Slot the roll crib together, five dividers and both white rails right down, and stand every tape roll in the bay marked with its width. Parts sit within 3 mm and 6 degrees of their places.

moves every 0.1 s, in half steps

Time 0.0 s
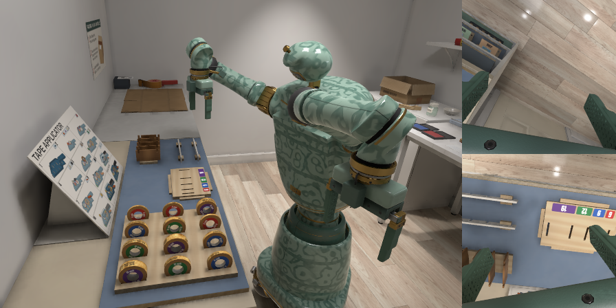C526 R474590524500600499554499416110e477559593 L557596361500600501553501415110e546553430

R502498501 L502498501
R502496501 L502494501
R503486502e506486502 L503486502e503492499
R503474502e509472504 L503474502e507484500
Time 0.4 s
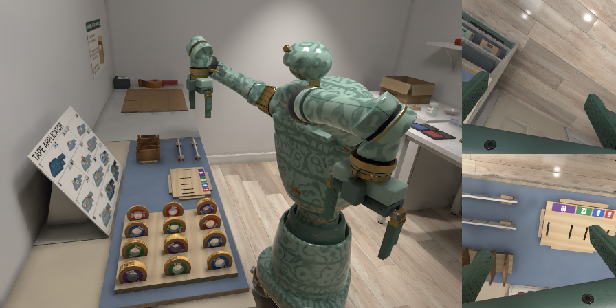C526 R474589525500600499554499416110e478558593 L557594361500600501553501415110e547553430

R503462502499500502500e512460504 L504462501499500502500e512472501
R503456502e515452503 L503454502e516464501
R503448502e516448501 L503450502e518460503
R502450501e514448500 L500450500e519460501
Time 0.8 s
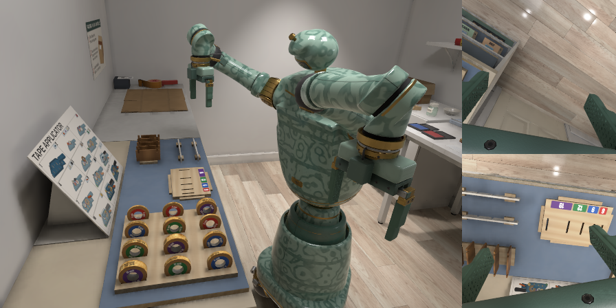C526 R475580525500600499554499416110e481548594 L558585361500600501553501415110e550545431

R500452500e514448500 L502452501e519458501
R502460501e512454501 L502458501e516462501
R502456501e513452502 L500456500e516460501
R500454500e514450500 L500456500e516458501
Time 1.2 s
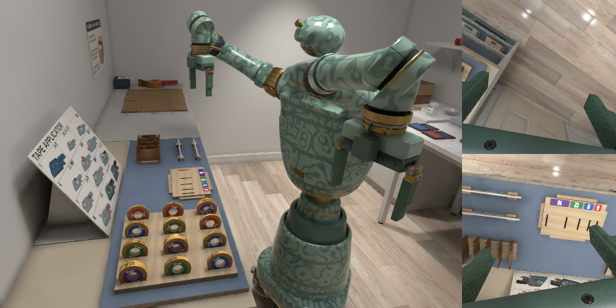C526 R475569525500600499554499416110e484537594 L557574361500600501553501415110e554536431

R500458500e513452499 L502458501e516462501
R502462501e512456501 L502462501e514466500
R500462500e513454502 L500462500e514464500
R500462500e513452502 L500462500e513464499
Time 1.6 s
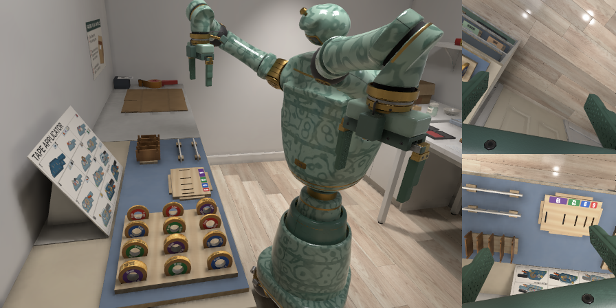C526 R475561525500600499554499416110e487527594 L557566361500600501553501415110e557528431

R502460501e516446501 L500462500e513464499
R502458501e518442503 L502458501e514462500
R500458500e519440501 L500458500e514462500
R500458500e520436499 L500458500e514462497
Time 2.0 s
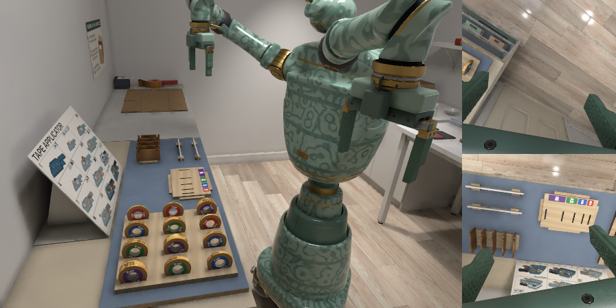C526 R475553525500600499554499416110e490515594 L557558361500600501553501415110e560520431

R500458500e522434500 L500458500e514460497
R502458501e524430500 L503458499e514462497
R500458500e531422497 L500458500e514462497
R499460502e527428497 L500462500e511466498
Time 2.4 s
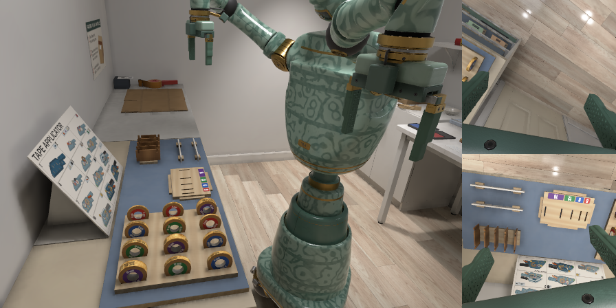C526 R475543525500600499554499416110e496500594 L557548361500600501553501415110e563512430

R501466503e517444500 L500470500e508470498
R502472501499502502500e508462503 L498478499e506476499
R502482501e503480502 L497488501500500500500e502490497
R502494501
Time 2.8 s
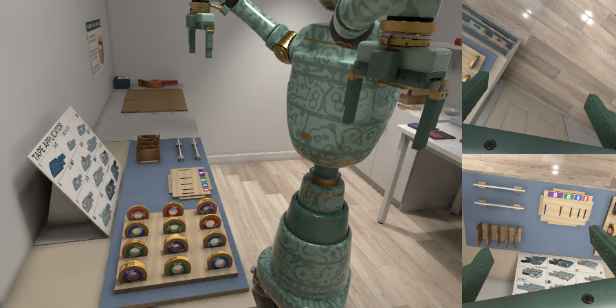C526 R475538525499600499553499415110e498491594 L557544361500600501553501415110e564507430

hold
hold
hold
hold
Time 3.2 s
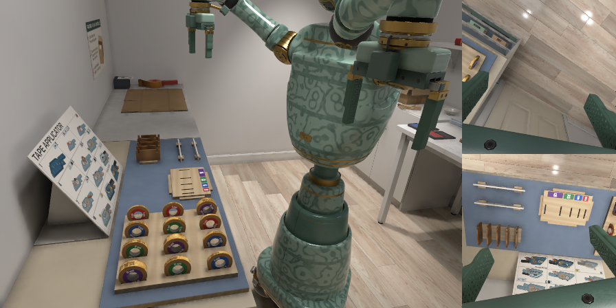C526 R475538525499600499553499415110e498491594 L557544361500600501553501415110e564507430

hold
R502500497499502497500
R505504493498504496500
R509510487495508494500
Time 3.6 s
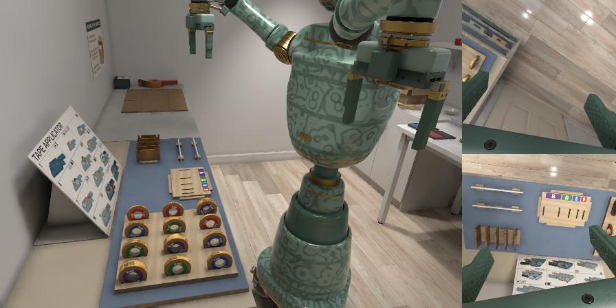C526 R475539524501600497551497414110e498491593 L557544361500600501553501415110e564507430

R513512482492512490500e493506495
R516516477492516487500e491508492
R519520469490520483500e488512492
R522522464488524479500e485518490
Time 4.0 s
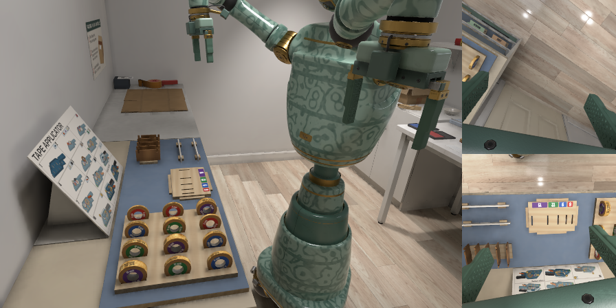C526 R478543519510599491541488410110e496494592 L557544361500600501553501415110e564507430

R524522458487528476500e485520490
R529524454486532471500e484524489
R534522448488538465500e482526487
R534520443489544460500e480530486
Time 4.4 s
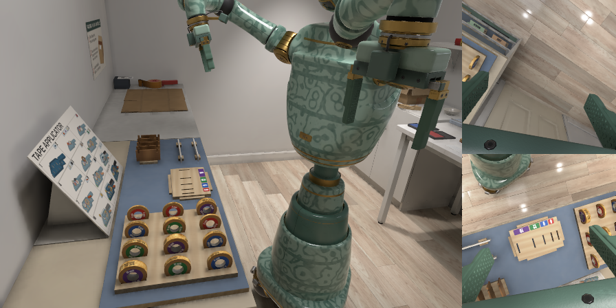C526 R485548507530593477509473404110e492498589 L557544361500600501553501415110e564507430

R535518439489548456500e479536488
R536516435491552450500e480536486
R534512433494558442500
R529506430498562436500
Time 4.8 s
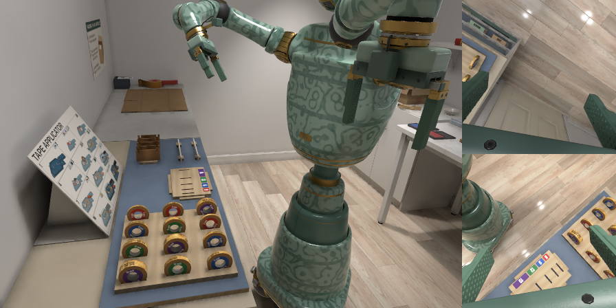C526 R492551493549575457461475412110e488506586 L557544361500600501553501415110e564507430

R521502427502566426500
R512500426507568420500
R501500428512570413500
R487500430516572407500
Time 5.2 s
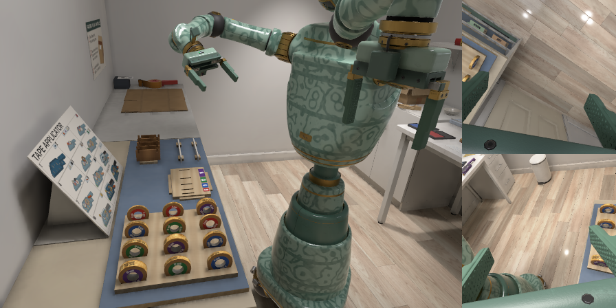C526 R493552478559546433420519443110e484517583 L557544361500600501553501415110e564507430

R472506435521572400500
R457514439525572391500
R446526445528572383500
R433538453528570378500
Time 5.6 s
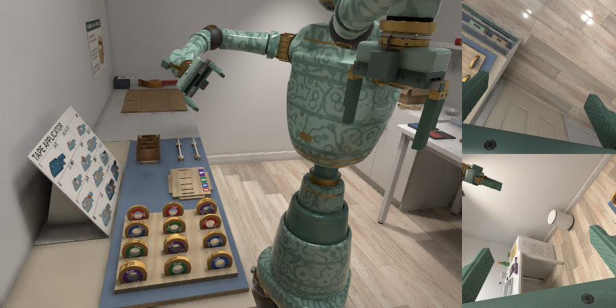C526 R483556465543517412449585491110e482529581 L557544361500600501553501415110e564507430

R421550463528568376500e499570502
R415554472525568369500e500572500
R412552483519568367500e504566505
R411546492513568368500e508562510
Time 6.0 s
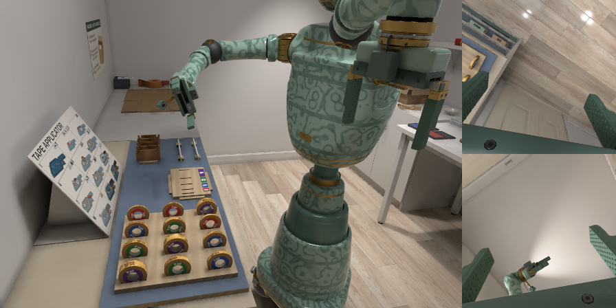C526 R465567459508508401544589510110e482543581 L557544361500600501553501415110e564507430

R410542503507566366500e510562510
R417542515503564366500e511558512
R425552528501562365500e514556515
R438568540502562367500e515554513
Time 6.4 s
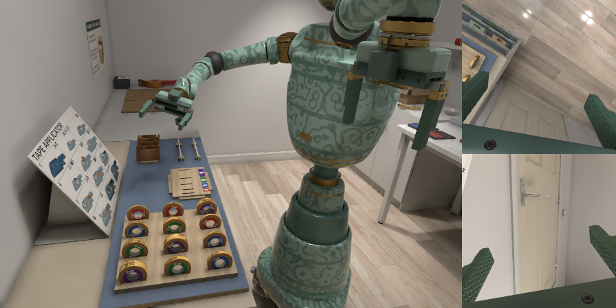C526 R448578463475521405597511477110e484554583 L557544361500600501553501415110e564507430

R451578546507560381500e515546510
R465584547518552403500e510534500
R478584543530540428500e504518488
R488576542540530452500e499504480
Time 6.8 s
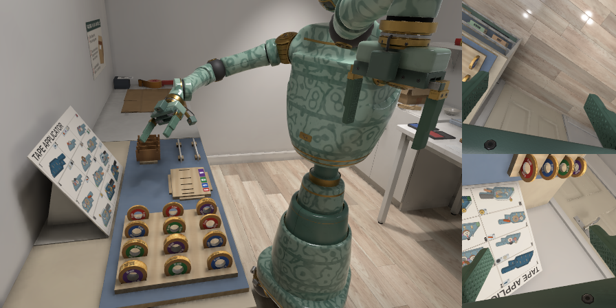C526 R441596473468554422571459443110e486561583 L557544361500600501553501415110e564507430

R496566544546520469500e497498476
R501554547546512476500e497494473
R506546548545508478500e497492473
R513536548542506478500e497492473
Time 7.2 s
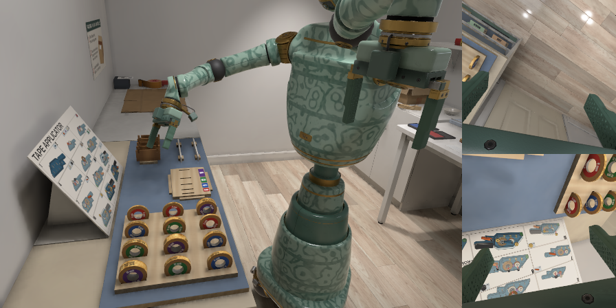C526 R442607482475581447558469425110e485561578 L557544361500600501553501415110e564507430

R517530549541504480500e497494476
R519520547539502483500e497494476
R517514546536500483500e497494476
R518508541532500486500e498492479
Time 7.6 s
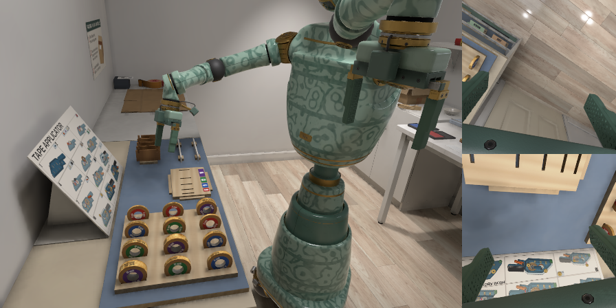C526 R446612492487595471554482417110e485560574 L557544361500600501553501415110e564507430

R516504540531498487500e498492482
R515500535527496489500e498494482
R513498531524496490500e500496483
R511496527520496492500e500496486
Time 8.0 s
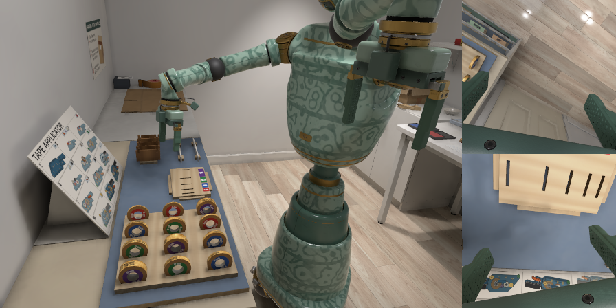C526 R449612499495599489555493417110e485559570 L557544361500600501553501415110e564507430

R510494524517496493500e501496488
R508494520515496493500e500496490
R506496516511496495500e500496493
R504496512508498498500e501498496
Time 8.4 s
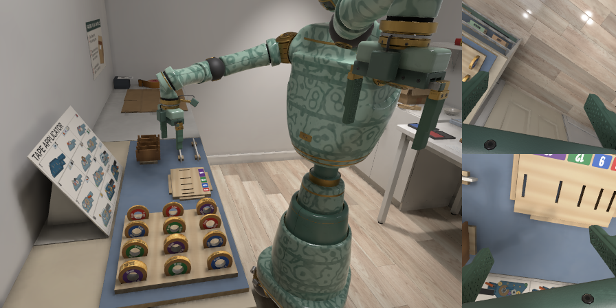C526 R450611502499600497557498418110e485558568 L557544361500600501553501415110e564507430

R503496509506500499500
hold
hold
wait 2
L504498498498498499500
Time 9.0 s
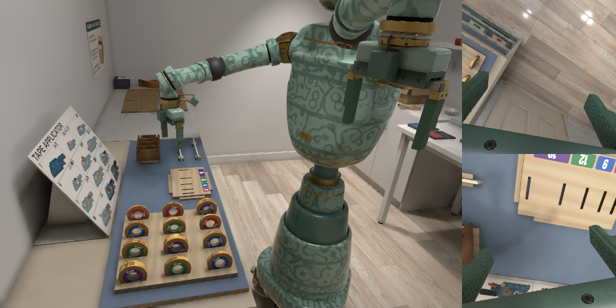C526 R451611504500600500557500418110e485558568 L557544361500600501553501415110e564507430

L510498492497494498500
L518498488495490497500
L523498484493486495500e499514494
L529496479490482493500e498522489
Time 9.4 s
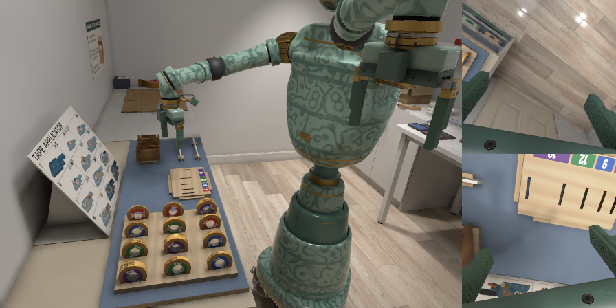C526 R451611504500600500557500418110e485558568 L559544359502600498558497418110e564509429

L534492475487478491500e498524489
L541488472482474490500e497522491
L545484470479472488500e497526491
L546480469475470487500e495532489
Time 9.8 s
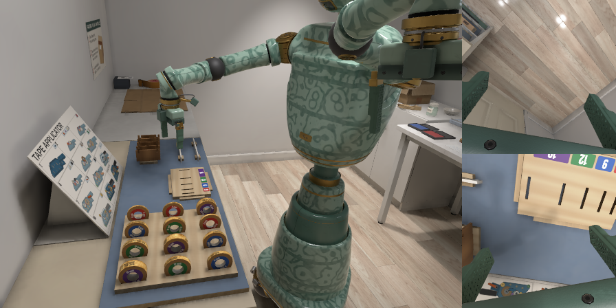C526 R451611503500600500557500418110e484558568 L567542353510599488570485430110e564514427

Re500498500 L546474469470468487500e495540489
L543464469466468486500e496544488
L539456471463468484500e498544489
L533450474459470486500e498548492
